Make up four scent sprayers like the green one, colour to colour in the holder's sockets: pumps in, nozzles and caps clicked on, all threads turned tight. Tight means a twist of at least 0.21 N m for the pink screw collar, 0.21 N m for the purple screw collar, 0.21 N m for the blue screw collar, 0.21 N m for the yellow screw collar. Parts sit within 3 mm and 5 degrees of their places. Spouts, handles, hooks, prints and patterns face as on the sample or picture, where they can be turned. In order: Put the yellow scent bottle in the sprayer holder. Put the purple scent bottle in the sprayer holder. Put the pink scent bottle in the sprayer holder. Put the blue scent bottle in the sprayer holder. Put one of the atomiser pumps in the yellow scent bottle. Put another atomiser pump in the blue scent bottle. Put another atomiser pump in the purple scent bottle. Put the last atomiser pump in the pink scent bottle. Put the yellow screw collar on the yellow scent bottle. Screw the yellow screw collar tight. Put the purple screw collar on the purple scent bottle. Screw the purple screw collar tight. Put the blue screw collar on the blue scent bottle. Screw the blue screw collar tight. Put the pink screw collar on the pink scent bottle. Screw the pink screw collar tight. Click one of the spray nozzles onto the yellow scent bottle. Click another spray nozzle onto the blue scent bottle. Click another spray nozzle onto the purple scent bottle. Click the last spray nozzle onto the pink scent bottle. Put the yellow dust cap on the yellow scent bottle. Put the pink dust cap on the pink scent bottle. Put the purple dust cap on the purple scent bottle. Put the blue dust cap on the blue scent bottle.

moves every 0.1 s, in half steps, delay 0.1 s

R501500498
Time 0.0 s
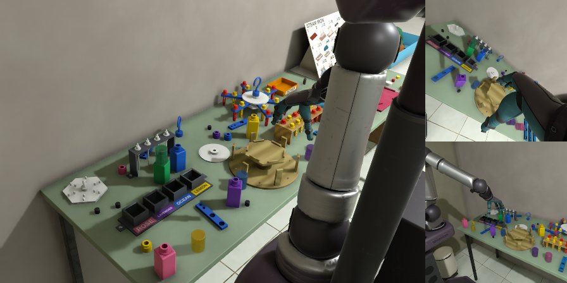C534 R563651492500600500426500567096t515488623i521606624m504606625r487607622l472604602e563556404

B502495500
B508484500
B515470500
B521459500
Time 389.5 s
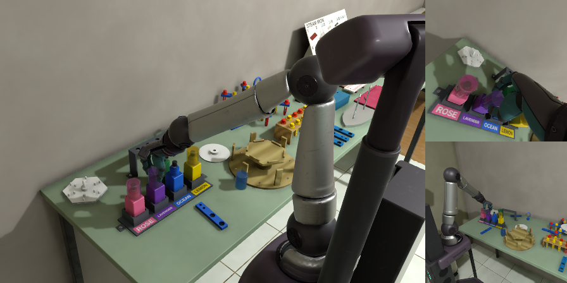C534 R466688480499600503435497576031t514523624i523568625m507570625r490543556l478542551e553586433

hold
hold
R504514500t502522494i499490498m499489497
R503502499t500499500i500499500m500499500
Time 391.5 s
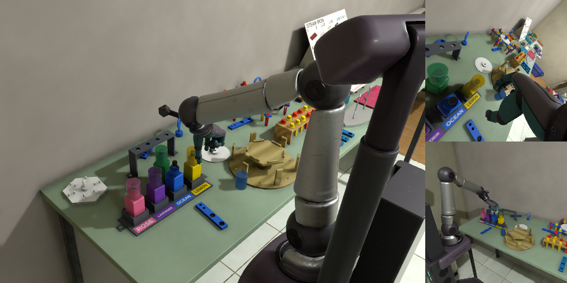C534 R507679498501600501555499584053t515513624i524581625m507581625r490540566l479539560e557584428

R624530551498612499500
R619544547500606500500
R604562541500594500500
R588576534500578500500
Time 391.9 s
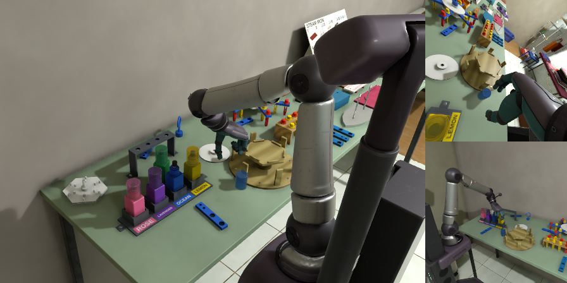C534 R526685506500600500592500538053t515513624i524581625m507581625r490540566l479539560e553587438

R562582523500554500500
R540580514500534500500
R521566507500518500500
R510548502
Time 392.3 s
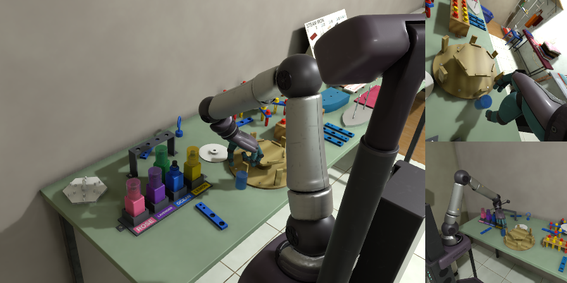C534 R534698509500600500599500514053t515513624i524581625m507581625r490540566l479539560e549592448

R504528500
hold
hold
hold
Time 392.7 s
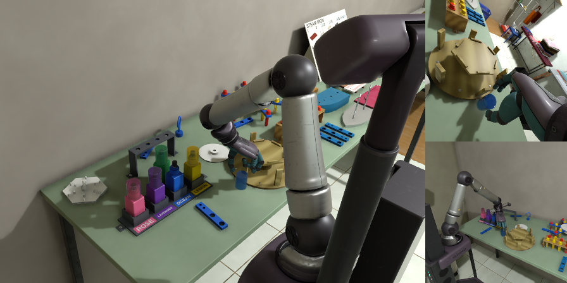C534 R534702509500600500599500513053t515513624i524581625m507581625r490540566l479539560e548593450

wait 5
R501500498
hold
hold
R499510497e502504510
R499520497502498501500
R499534497
R501540498
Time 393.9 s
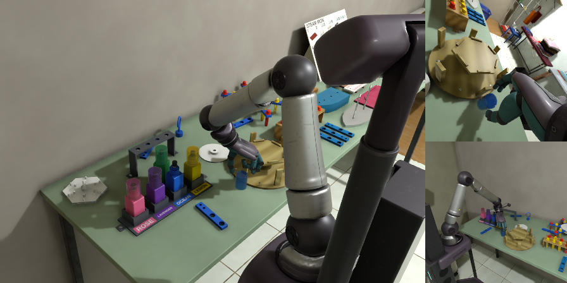C534 R534705509500600500599500513053t515513624i524581625m507581625r490540566l479539560e548594452

R501536498500500500500
R503526499
R501514498
hold
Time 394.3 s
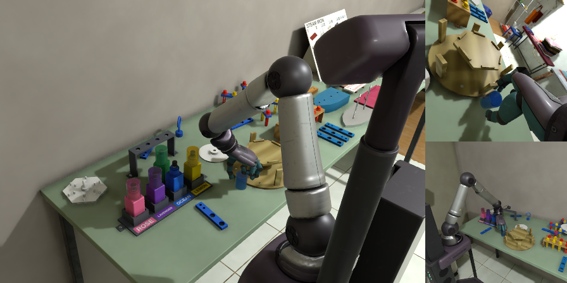C534 R534710509500600500599500513053t515513624i524581625m507581625r490540566l479539560e547595454

hold
hold
Rt500505500i500495500m499495500
hold
Rt500505500i500495500
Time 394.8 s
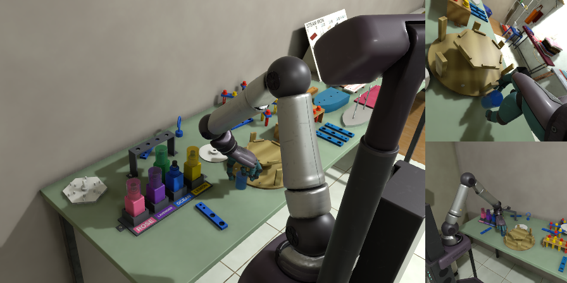C534 R534710509500600500599500513049t515515624i524578625m506578625r490540566l479539560e546596455

Rt500504500i500495500m500496500
Rt500504500i500495500m500496500
Ri500495500m500496500
Rt500504500i500496500m500496500
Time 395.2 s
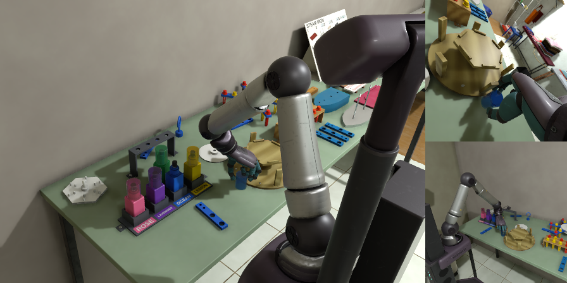C534 R534710509500600500599500513036t515520624i524571625m506572625r490540566l479539560e546596455

Ri500495500m500496500
Rt500499500i500501500m500496500
Rt500501500i500499500m500501500
Rt501517496i499493498m500494498r500500499l500500499
Rt503533490i498484496m500488495r500500497l501500497
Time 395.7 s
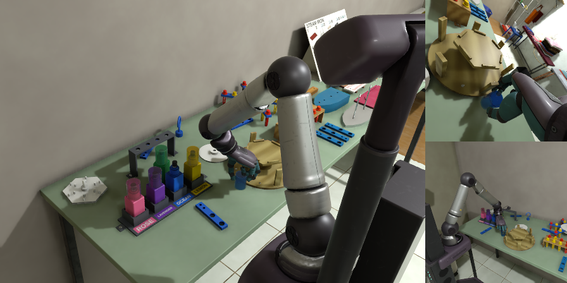C534 R534710509500600500599500513034t515521624i524570625m506570625r490540566l479539560e546596455

R503498499t502530491m500487495
R503486499t502529491i498483496m500486495r500500497
R501468498t502529491i498483495m500485495r500500497l501500497
R498440499500498500500t503530490
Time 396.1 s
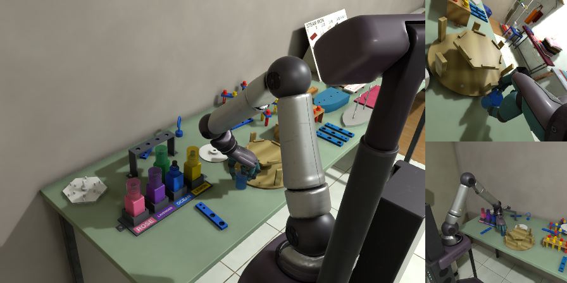C534 R534708509500600500599500513031t515523624i524569626m506569625r490540562l479539556e547595453

R494414498500496500500t503531490r500500497
R484384496500488500500m499486495r500500497l500500498
R472364490500480500500
R450358486500464500500
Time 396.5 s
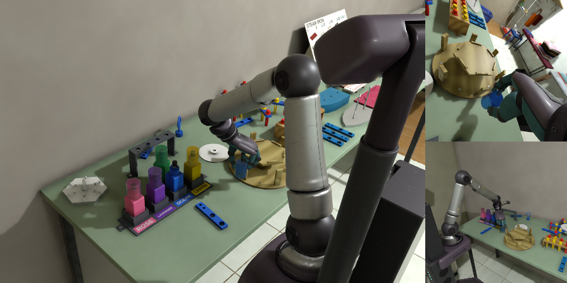C534 R531689508500600500598500520031t515523624i524569625m506569625r491540558l479539553e551590444

R427364478500450500500t504533488i498483495m500485494r499501498l500501498
R397388472500430500500t505537486i498481494m500483494
R376416466500414500500t505539484i497480493m500482493e517486453
R357450462500402500500t505540483i497479493m499481492r500501499l500501499
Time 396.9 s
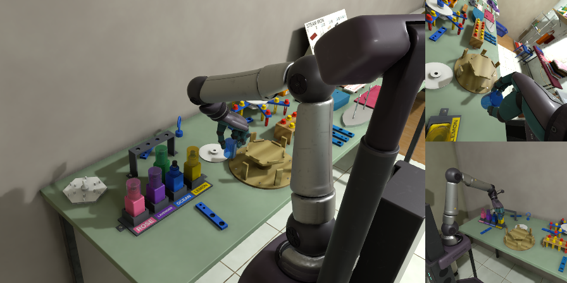C534 R514671504500600500583500556031t515523624i524569625m507569625r490541557l479540552e554586433

R350476459500396500500r500502499
R352494460500398500500
R362502462499404502500i496479493l500501500
R384510467501418503500
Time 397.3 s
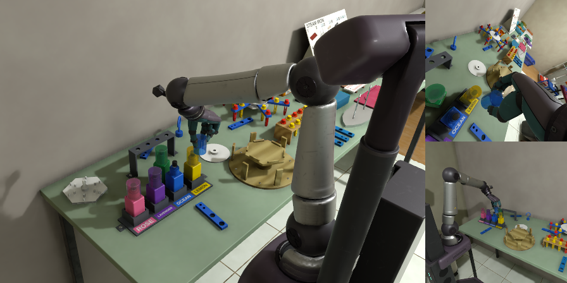C534 R490670498501600500540500592030t515523624i525569625m506569625r490543556l478541551e554585431

R407516474501434503500
R439522481501456503500
R467524491499476502500
R487518495
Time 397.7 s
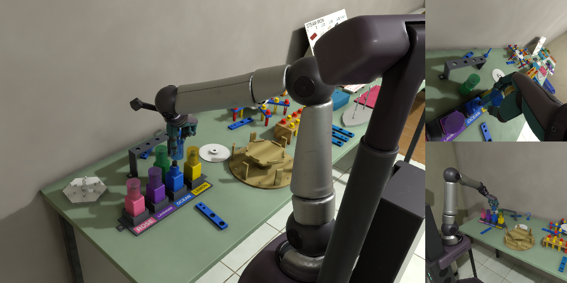C534 R480673495500600500517500599030t515524624i524569625m506569625r490543556l478542551e552586432

hold
hold
hold
hold
hold
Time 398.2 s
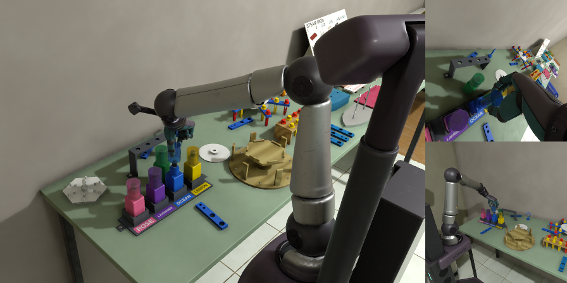C534 R480674495500600500516500599030t515524624i524569625m506569625r490543556l478542551e552586433

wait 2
R504506502503500499500
R503514503t506539484
R503528503
R502538501503500499500
R503548499
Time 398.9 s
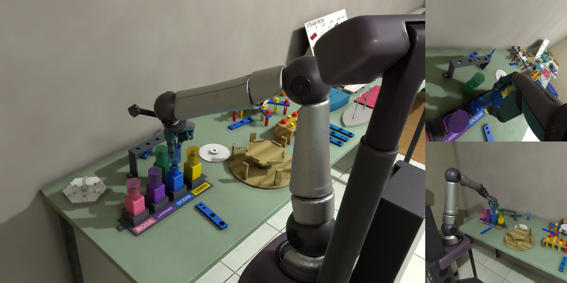C534 R480677495500600501516499599030t517523624i524569625m506569625r490543556l478542551e550587434

R503550499
R503546499
R503538499
R503530499
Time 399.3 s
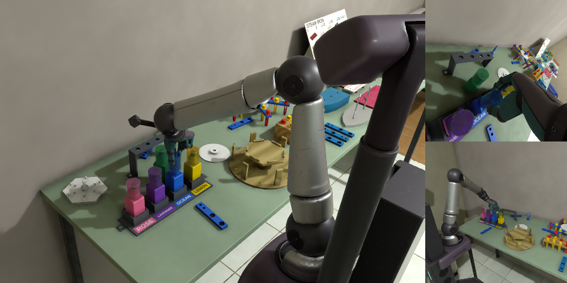C534 R480686495501600501516498599030t517523624i524569625m506568625r490543556l478542551e547588437

R503524499e494506515
R503520499e496506514
R503524497e494506515
R503528497
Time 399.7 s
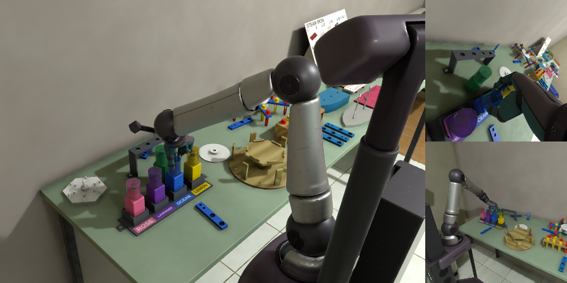C534 R480688495500600502516498599030t517523624i524569625m506568624r490543556l478542551e547589438

R503530497
Rt503540483i497479493
hold
hold
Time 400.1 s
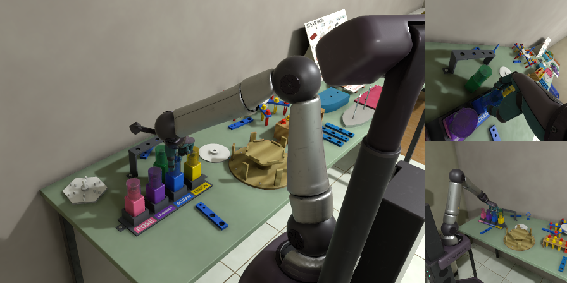C534 R480688495500600503516497599030t517523624i524569625m506568624r490543556l478542551e547589439

R503514499t502531489i498484495m500486495
R502502501t500511498i499495499m500495499
R502500501t500499500i500501500m500501500
R502498501t500497500i500503500m500503500
R503490499500500500500t500496500i500505500m500505500
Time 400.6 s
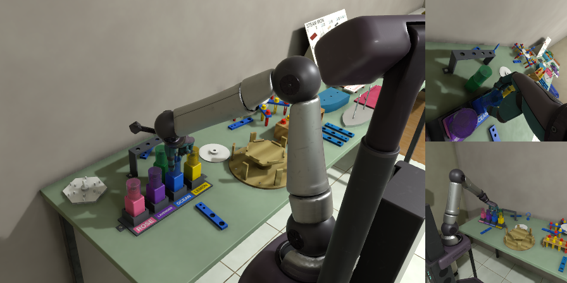C534 R480688495500600502516498599035t517520624i524571625m506570624r490543556l478542551e547589438

R503474499502500501500t499485500i500516500m500517501r500500503l501498502
R503448499i500513500r500499504l501497503
R504422500t499492500m501509501r500498507l501498505
R505394498502500501500r500499504
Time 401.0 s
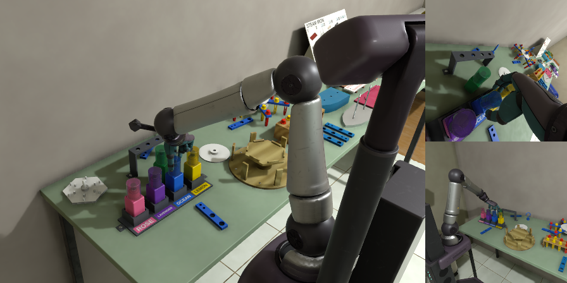C534 R480684495500600502516498599061t516508624i524584625m506585625r490542559l479539553e549587436

R509374495i499500500r500501504l500500502
R517364485r500500502l500500502
R529370473t500501500r500500502
R544398457l500500502
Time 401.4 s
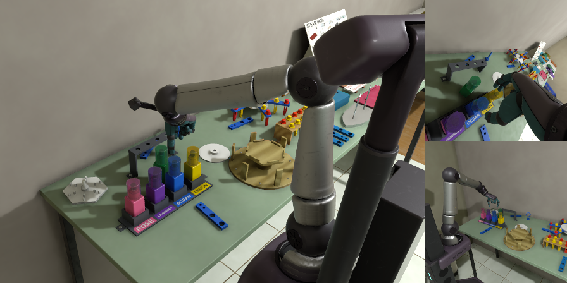C534 R481664494500600503516497599061t515508624i523585625m507584625r490541564l478539557e556584426

R557434446r500499501l500500502
R561468443r500499501
R559492447r500499501
R545506460
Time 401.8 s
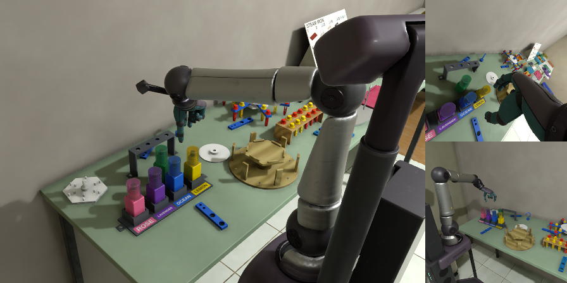C534 R490653486500600503516497599060t515509624i523584625m507584625r490540565l478539559e565583414

R530512474
R516510487
hold
hold
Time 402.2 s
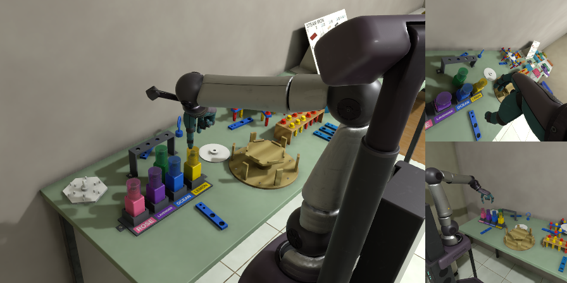C534 R494655482500600503516497599060t515509624i523584625m507584625r490540566l478539559e568583410

hold
hold
hold
hold
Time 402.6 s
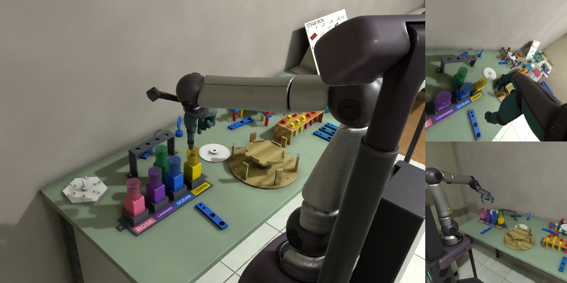C534 R494655482500600503516497599060t515509624i523584625m507584625r490540566l478539559e568583410

hold
hold
hold
hold
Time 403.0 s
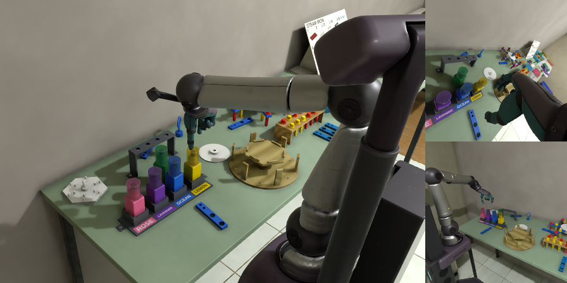C534 R494655482500600503516497599060t515509624i523584625m507584625r490540566l478539559e568583410

done
